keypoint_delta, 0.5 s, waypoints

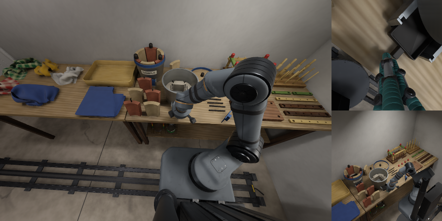R 86 654 379, 2 95 30, 5 -30 95, 8. Base. Camera 675, 0 84 54, 100 0 0

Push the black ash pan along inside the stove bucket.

R503505540499495520499486526 B500500500
